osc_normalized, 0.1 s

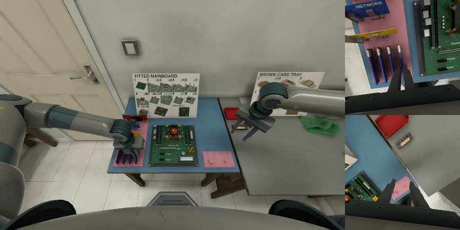R 435 -331 173, 0 0 -100, -71 -71 0, 50. L 386 199 40, 1 0 -100, 0 -100 0, 10. Base. Head 0 52. Camera 130 -1 720, 61 0 -79, 0 -100 0

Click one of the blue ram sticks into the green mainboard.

[0.000, 0.000, 0.000, 0.000, 0.000, 0.000, 0.22, 0.000, 0.000, 0.000, 0.000, 0.000, 0.000, 1.00, 0.000, 0.000, 0.000, 0.000, 0.000]
